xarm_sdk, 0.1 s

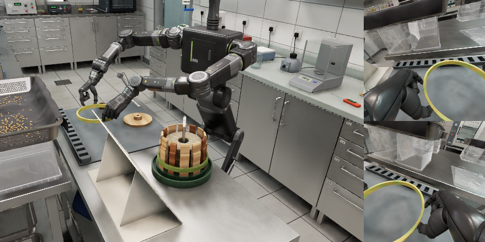R 504 -403 78, 13 40 -91, 95 -30 0, 25, tips 11 21 124, 13 77 125, 6 44 65, -10 42 58, -22 41 52. L 528 -212 80, 3 -42 -91, -100 -6 -1, 38, tips 9 -12 124, 13 -87 125, 6 -43 75, -10 -40 66, -22 -39 60. Base. Camera 1374 872 741, -71 -54 -45, -62 78 5
right.set_servo_cartesian([503.8, -402.6, 78.4, 179.9, -24.7, 72.7])
right.set_gripper_position(221)
right.move_thumb(11.1, 20.7, 123.8)
right.move_index(13.5, 76.9, 125.2)
right.move_middle(6.1, 44.4, 64.7)
right.move_ring(-10.2, 42.0, 57.6)
right.move_little(-21.8, 41.1, 52.4)
left.set_servo_cartesian([527.8, -212.0, 79.6, -179.6, -24.7, -87.0])
left.set_gripper_position(339)
left.move_thumb(9.5, -11.8, 123.9)
left.move_index(12.8, -86.7, 124.9)
left.move_middle(6.2, -43.5, 74.7)
left.move_ring(-10.0, -40.3, 66.3)
left.move_little(-21.6, -39.1, 60.0)
base.move(0.0, 0.0, 0.0)

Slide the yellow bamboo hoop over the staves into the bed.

right.set_servo_cartesian([507.3, -344.8, 109.2, 180.2, -25.5, 74.0])
right.set_gripper_position(219)
right.move_thumb(15.3, 19.6, 124.4)
right.move_index(15.5, 74.0, 125.0)
right.move_middle(6.1, 43.4, 68.7)
right.move_ring(-10.0, 41.5, 60.2)
right.move_little(-20.7, 40.1, 55.4)
left.set_servo_cartesian([525.9, -166.9, 109.5, -180.0, -25.2, -86.8])
left.set_gripper_position(266)
left.move_thumb(15.5, -17.8, 123.9)
left.move_index(15.8, -77.7, 124.9)
left.move_middle(6.2, -43.5, 72.7)
left.move_ring(-10.0, -40.3, 64.3)
left.move_little(-20.6, -39.1, 58.0)
base.move(0.0, -0.1, 0.0)
